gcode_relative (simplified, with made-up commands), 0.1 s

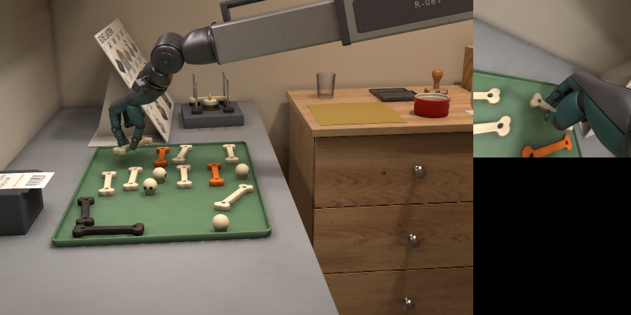R 831 157 48, 1 1 -100, 99 -12 1, 9, tips 15 35 122, 23 58 122, 7 59 123, -8 29 68, -16 30 59. Base. Camera 110 1231 431, 38 -87 -31, -92 -39 -2

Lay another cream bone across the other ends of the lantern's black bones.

G91 G1 X-6.4 Y-20.7 Z10.4 A0.0 B0.0 C-4.7 S0.0
M100 (ring) 0.1 0.4 -1.8
M100 (little) -0.7 0.8 -1.0
